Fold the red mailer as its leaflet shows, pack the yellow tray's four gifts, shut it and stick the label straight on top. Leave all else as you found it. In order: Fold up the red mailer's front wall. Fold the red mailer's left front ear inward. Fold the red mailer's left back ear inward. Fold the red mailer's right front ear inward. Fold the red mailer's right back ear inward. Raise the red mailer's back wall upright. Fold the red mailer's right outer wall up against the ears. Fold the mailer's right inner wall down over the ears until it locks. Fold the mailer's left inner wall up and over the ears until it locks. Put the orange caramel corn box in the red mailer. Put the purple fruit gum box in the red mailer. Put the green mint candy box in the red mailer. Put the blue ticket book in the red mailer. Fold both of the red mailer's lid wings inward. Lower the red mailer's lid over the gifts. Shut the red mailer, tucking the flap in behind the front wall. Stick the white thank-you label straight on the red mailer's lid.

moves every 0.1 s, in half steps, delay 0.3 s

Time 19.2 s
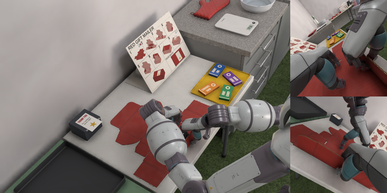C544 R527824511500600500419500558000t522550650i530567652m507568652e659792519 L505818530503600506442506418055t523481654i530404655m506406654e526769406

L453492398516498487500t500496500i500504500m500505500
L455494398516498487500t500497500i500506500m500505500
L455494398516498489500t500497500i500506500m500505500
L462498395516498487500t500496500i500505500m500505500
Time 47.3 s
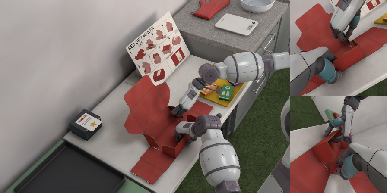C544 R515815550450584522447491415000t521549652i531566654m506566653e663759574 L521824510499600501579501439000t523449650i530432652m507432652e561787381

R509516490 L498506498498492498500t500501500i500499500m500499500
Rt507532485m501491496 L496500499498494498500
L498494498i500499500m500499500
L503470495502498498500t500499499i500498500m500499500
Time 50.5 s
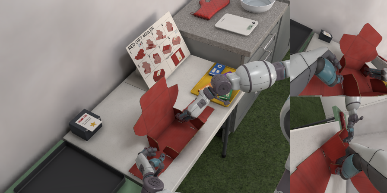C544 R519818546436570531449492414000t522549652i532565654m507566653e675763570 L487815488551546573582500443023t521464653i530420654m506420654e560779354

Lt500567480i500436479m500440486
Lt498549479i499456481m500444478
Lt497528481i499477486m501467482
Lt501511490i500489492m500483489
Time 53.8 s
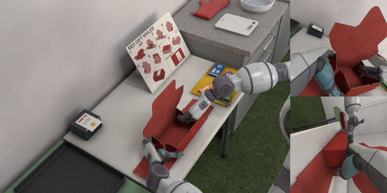C544 R521820545436570532449492414000t522548652i531567655m506565654e676764569 L496819505555546570578500438119t520530642i530364649m506364650e560783365

R527470490470514493500t501497500i500503500m500504500 Lt501497502i499510504m500502501
R534462486464518490500t500492500i500508499m500510500 L500500498
R535460488462518490500t500489501i500513500m500514500 Lt500496501i499512504
R533460491462518492500t500487501i500515500m500517500
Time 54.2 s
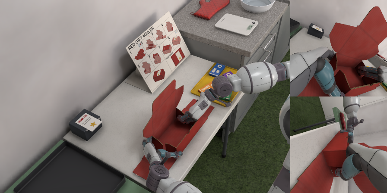C544 R523818544439574528446487417002t521546652i529570654m506568654e678763569 L496819505555546570578500438119t520528643i531364650m506367651e560783365

R533464493462516492500t501486500m500517499 Lt499496501i499515505m500501501
R529466503464516492500t500488500i500509500m500510500 L503500504500496500500
R527466514464518492500t500490500i500508500m500506500 L505498507500494500500t499496501i499517505m500502500
R524470524462518490500t500491500i500510500m500505501 L507498507500494500500t499495501i499519505m500503500
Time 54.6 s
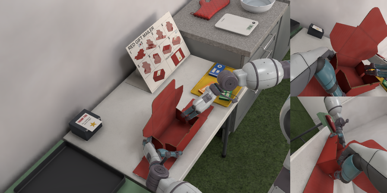C544 R530811541446583515435471430032t521533653i529584654m506586654e685762569 L496819504555546570578500438119t521526644i531363650m506368652e560783364

R522474535462518490500t500490500i500510500m500508500 L507498505500496500500
R520474545464518492500t500493500 L507498505500496500500t499494502m500503500
R518476548464518492500m500504500 L505500505500496500500
R519478552464518492500 L503506504t498493502i499518505m500504501
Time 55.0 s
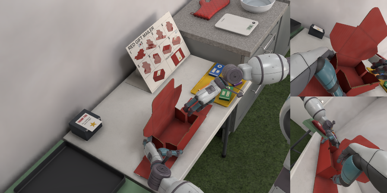C544 R535805542452588501427461445053t521521653i530594654m506595654e690760570 L496818505553546572580500440119t521526645i531365650m506369652e561784364

R519478552462518492500
R521478551462518492500 L500506500t498491503i499518505m500505501
R519478552464518492500
R518482550464516492500 Lt498490503i499520506
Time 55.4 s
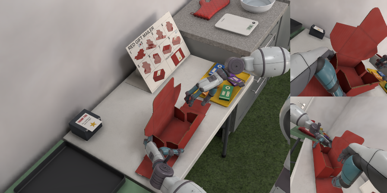C544 R539800551456589484418454466066t521515653i530601654m506601654e694755572 L497818506551546573582501442119t521526645i530366650m506369652e563784364

R520488549464516492500
R525494551462518492500 Lt499488503i499521505m501506501
R525502551462518492500
R528514548462516492500 Lt499487504i499523506m500506501
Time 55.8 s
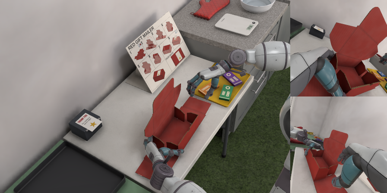C544 R543795562459584465412453491066t521515653i530601654m506601654e699753573 L497819506551545573582501442119t520527645i530366650m506370653e563784364

R528522548463516494500
R530528550463516494500 Lt499486504i499523505m500508501
R530530550463516494500
R530532548463516494500 Lt499485504i498525505
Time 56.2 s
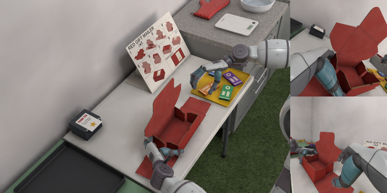C544 R548795570458576451410457511066t521515653i530601654m506601654e702753571 L497819506551545573582500442119t520526645i531367651m506370653e563784364

R530532548463516494500e508508487 L500496500500500498500t499484505i498523506m500509502
R529534544464516492500e506506489 L500484500505500495500
R525538542465516494500e500514486 L500470498511500492500t499482505i499524505
R519554531467512497500 L500462498514500490500
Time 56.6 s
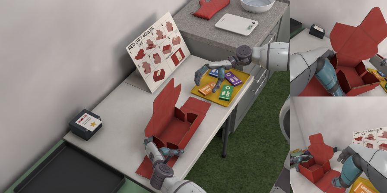C544 R554800579454563437411466531066t521515653i530601654m506601654e704757566 L497819506551546573582500442119t520526645i530369651m506370653e563784364

R513566520474508502500 L500458498516500489500t498481505i499527506m501511501
R505564505483504505500 L498460500515500491500
R500556500489500506500 L500470500513500492500
R497532496
